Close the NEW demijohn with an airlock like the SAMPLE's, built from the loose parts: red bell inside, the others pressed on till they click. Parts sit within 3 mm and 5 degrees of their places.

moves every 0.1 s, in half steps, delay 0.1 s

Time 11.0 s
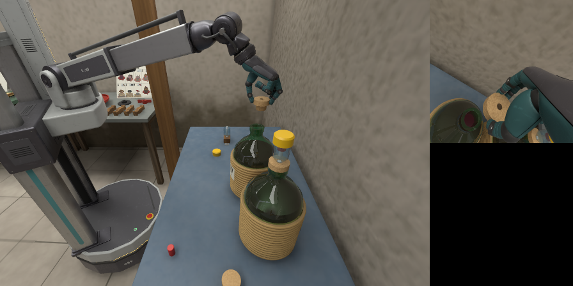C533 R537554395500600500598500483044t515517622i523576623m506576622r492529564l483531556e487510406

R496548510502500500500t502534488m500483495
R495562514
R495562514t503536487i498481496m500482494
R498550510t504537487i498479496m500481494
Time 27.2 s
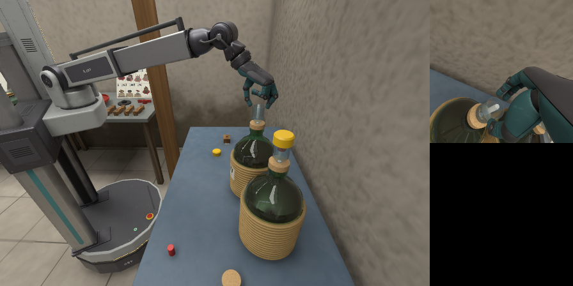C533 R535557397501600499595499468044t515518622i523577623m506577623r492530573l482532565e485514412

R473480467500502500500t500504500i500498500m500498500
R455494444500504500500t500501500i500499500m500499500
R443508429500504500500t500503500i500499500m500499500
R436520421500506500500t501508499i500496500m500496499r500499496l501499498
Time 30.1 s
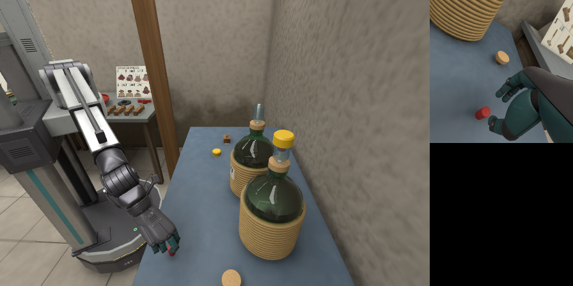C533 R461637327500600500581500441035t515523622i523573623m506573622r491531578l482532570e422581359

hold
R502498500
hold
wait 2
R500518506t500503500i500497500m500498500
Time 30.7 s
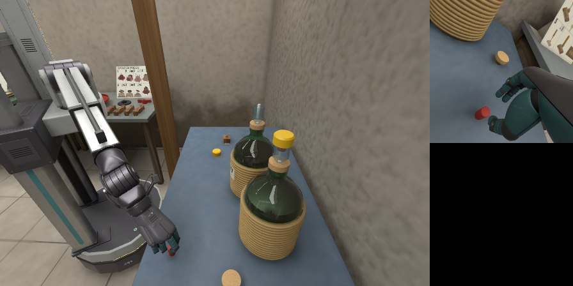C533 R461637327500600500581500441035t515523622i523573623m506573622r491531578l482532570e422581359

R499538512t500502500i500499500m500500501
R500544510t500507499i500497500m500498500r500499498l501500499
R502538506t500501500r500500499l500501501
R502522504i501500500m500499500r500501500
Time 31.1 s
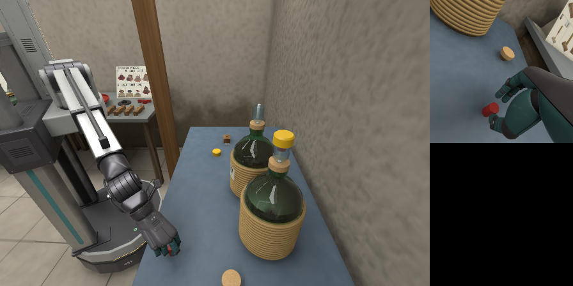C533 R461644328500600500581500441029t515527621i523570623m506571623r491531578l482532570e422587360

Rt500503500i500498500m500497500r500500499l501500500
R500500502t500500501i500499500m500499500r500499500l501500500
Rt500502500i500496500m500497500r500499500
Rt500504500i500494500m500494500
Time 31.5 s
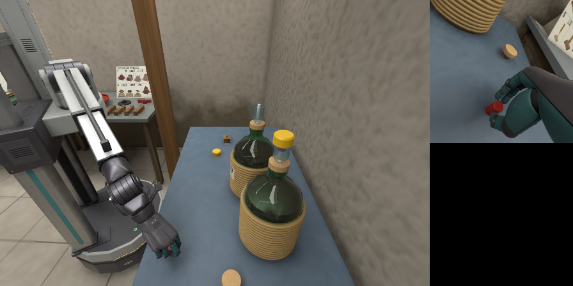C533 R461646328500600500581500441026t515528622i524569623m506569623r491531578l482532570e422589360

Ri500495500m500491500
Rt500504500i500495499m500495500
Rt500504500i500495499m500495500
Rt500502500i500499500m500499500r500500499
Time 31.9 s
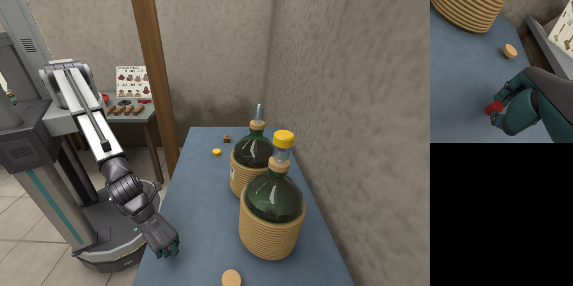C533 R461646328500600500581500441016t515531622i524563623m506562623r491531578l482532570e422589360

Rt501506498i499498500m500498499r500500497l501500499
Rt501511496i499496499m500496498r500499496l501499496
Rt501511496i499494499r500499496l502499496
Rt501511496i499492498m499493497r500499496l502499496
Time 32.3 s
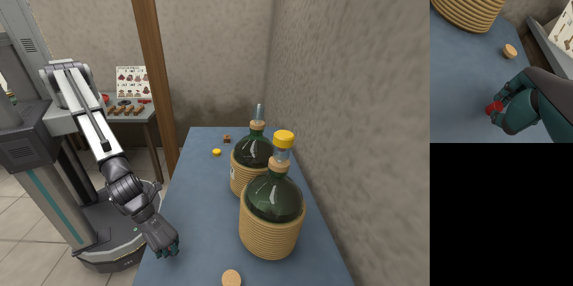C533 R461646328500600500581500441014t516533622i524563623m506561623r491531576l482531567e422589360

Rr500499496l502500496
Rr500499496l501499496
Ri499494499m500494498r500499496l501499496
R502494502t501512496r500499496l500500497
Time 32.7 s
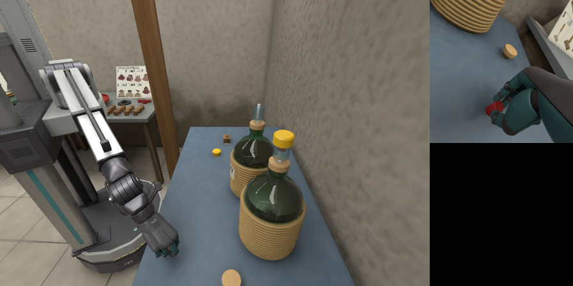C533 R461646328500600500581500441013t515533622i524561623m506560622r492529572l484530562e422589360

R508474508r500499496l500500498
R515450517500498500500r500499496l500500498
R531434531r500500496l500501498
R546426544500496500500
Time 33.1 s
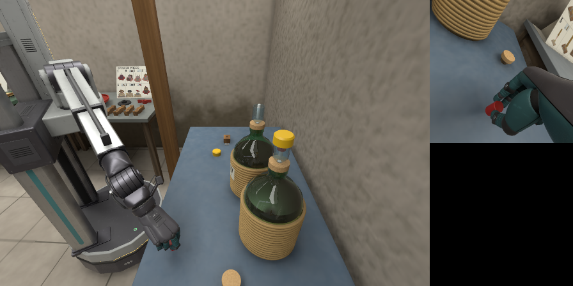C533 R463639330500600500581500442013t515533622i524561623m506560623r492528568l483530558e423585361

R552424552500496500500
R556424555500496500500r500500497
R556424555500494500500
R556424553500494500500
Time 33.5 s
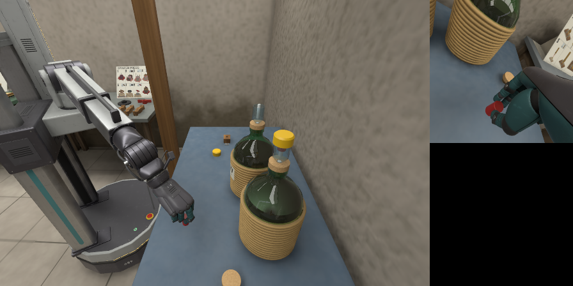C533 R475623341500600500583500444013t515533622i524561623m506560623r492528565l483531557e431571370

R554422551500494500500
R552420548500494500500
R550418546500494498500
R546416544500494498500
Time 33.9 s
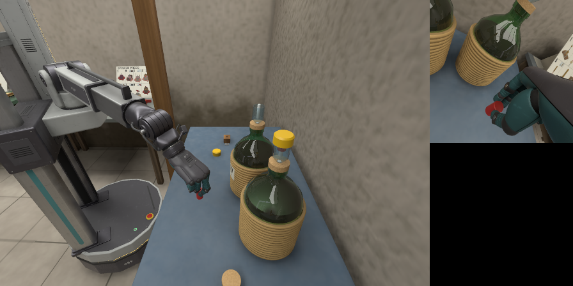C533 R486605352500600500586500448013t515533622i524561623m506560623r492528565l483531557e441556379

R546414542500494500500
R546412542502494500500
R544412540502494500500
R544410540500492500500
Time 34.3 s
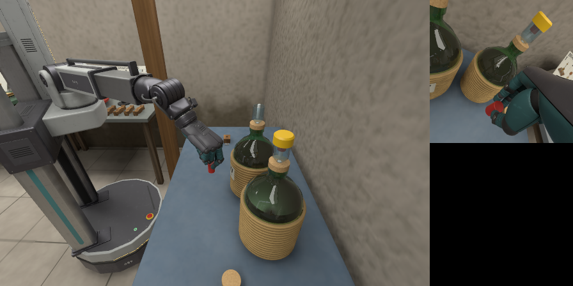C533 R496587361500600500588500452013t515533622i524561623m506560623r492528565l483531557e449541385

R544410540500492500500
R544412542500494500500
R546416542500494500500
R550418546500494500500
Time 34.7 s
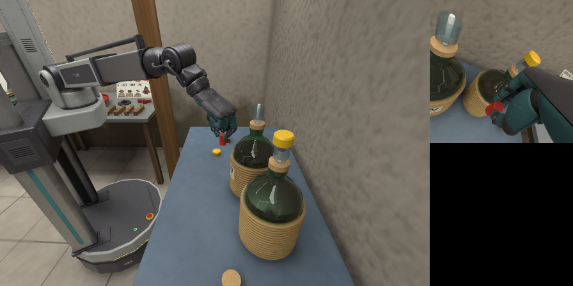C533 R505567369500600500590500456013t515533622i524561623m506560623r492528565l483531557e457524391

R554422551500494500500
R560428555
R563442559502496500500
R569452565500494498500
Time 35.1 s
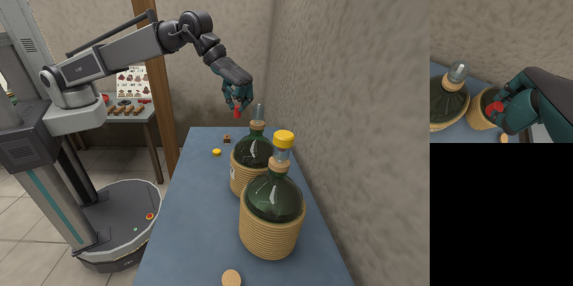C533 R517551380499600500592500460013t515533622i524561623m506560623r492528565l483531557e468509398

R571470569500494498500
R569482569
R555498557500498500500
R538510540
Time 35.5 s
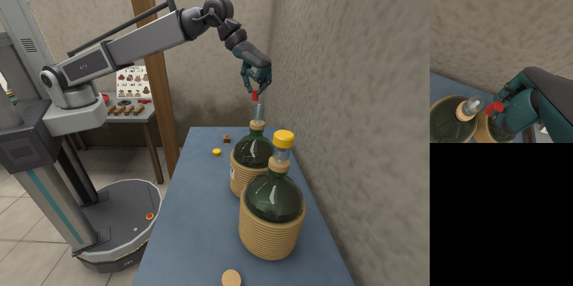C533 R532545394500600500593500463013t515533622i524561623m506560623r492528565l483531557e481502409

R519510521
R506504506
hold
hold
hold
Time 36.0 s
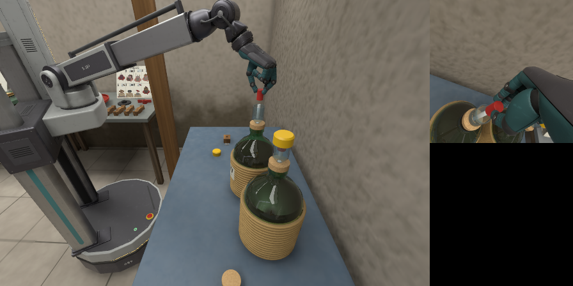C533 R535547398500600500593500463013t515533622i524561623m506560623r492528565l483531557e486503413

hold
R500500502
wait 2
R500514502
R500528502502500500500
R502532502
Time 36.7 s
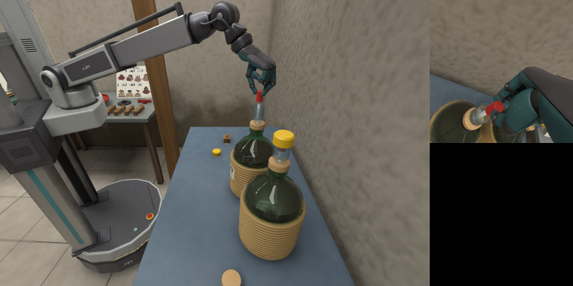C533 R535549398500600500593500463013t515533622i524561623m506560623r492528565l483531557e486505413

R502530502
R502528502
R500526502
R500516502
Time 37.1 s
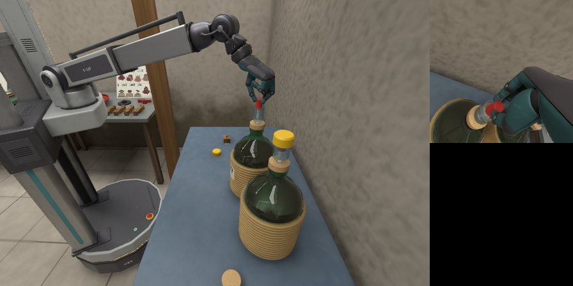C533 R535555398500600501593500463013t515533622i524561623m506560623r492528565l483531557e486510413

hold
hold
Rt500509497i499496499m500496498
Rt500503499i500499499m500499499r500500499
Rt500499500i500501500m500501500r500500501
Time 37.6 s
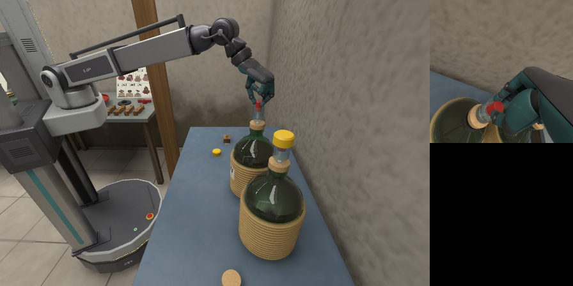C533 R535557398500600501593500463013t515533622i524561623m506561623r492528565l483531557e485512413

Rr499500500
Rt500499500i500501500m500501500r500500499
Ri500501500m500501500r500500499
Rt500497500i500503500m500503500
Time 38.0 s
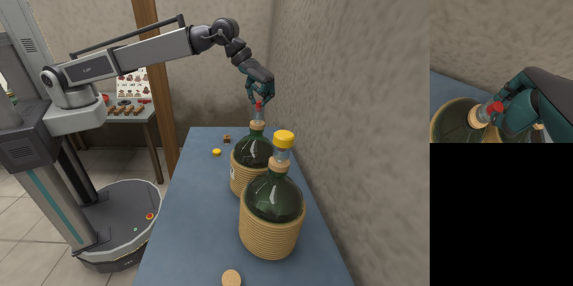C533 R535557398500600501593500463017t515531622i524563623m506562623r492528566l483531557e485512413

Rt500496500i500504500m500504500
Rt500497500i500504500m500504500r500500502l500500502
Rr500501506l500499505
R502498502l499500509
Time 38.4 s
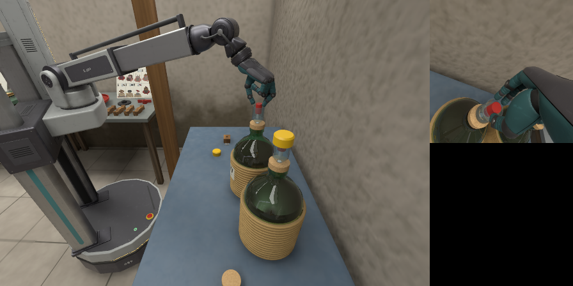C533 R535556398500600501593500463024t515527622i524567623m506566623r492528567l483531558e485512413

R502480502r500500505l500500505
R500462506t500499500i500501500m500502500r499501503l500500503
R491458528500498500500t500498500i500502500m500503500r499501503l500500504
R481466555m500502500r500501503l500500504
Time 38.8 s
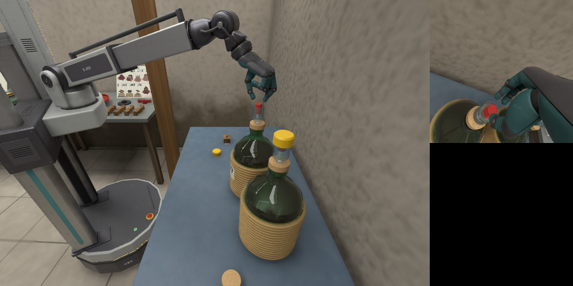C533 R535551399500600501593500463026t515527622i524568623m506568623r492529573l482531564e486509413

R472484581500496500500t500496500i500504500m500504500r500501503l500501504
R466508593500496502500t501498500i500501500m500501500r500501502
R464538590500496502500t501496500i500504500m500504500r500501502l500501502
R464566576500494500500t500499500i500501500m500501500l500501502
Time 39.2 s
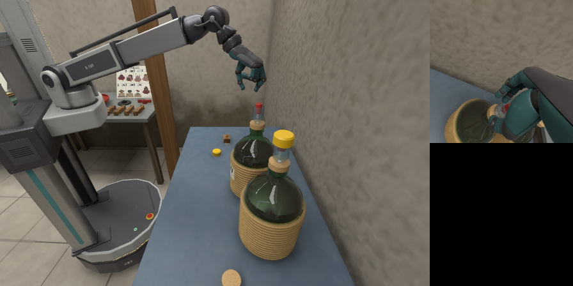C533 R528550416500600501594500466032t515524622i524571623m506571623r492531577l482531569e479506426

R467586559500494500500t500496500i500504500m500504500
R470596551500494500500t500499500i500501500m500501500
R472602543500494500500t500495500i500504500m500504500
R472602541500494502500t500499500i500501500m500501500
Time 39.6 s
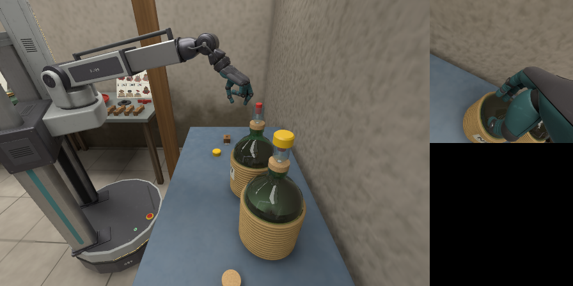C533 R521569429500600500595500470038t515521622i524574623m506574623r492531578l482532570e471521438

R472600539500494502500t500496500i500504500m500504500
R470602539500494500500t500499500i500501500m500501500
R470600541500492500500t500496500i500504500m500504500
R470600543500492500500t500493500i500507500m500506500
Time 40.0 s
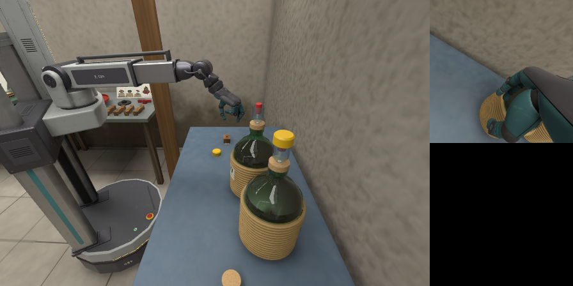C533 R515592437500600500597500474045t515518622i524577623m506578623r492531578l482532570e464540444

R470596543500494500500t500492500i500508500m500508500
R468596547502496500500
R468594551502496500500
R468594551500494500500
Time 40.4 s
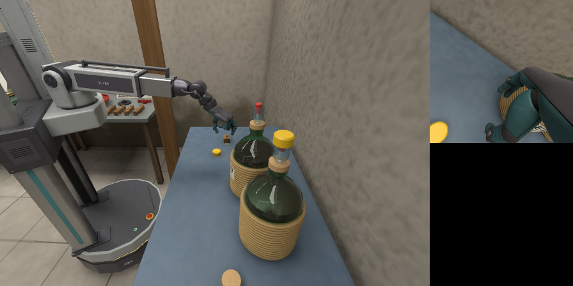C533 R508613447500600500598500479060t515510622i524585623m506585623r492531578l482532570e456559451

R468592553
R470586551500496500500
R476572541
R485556525
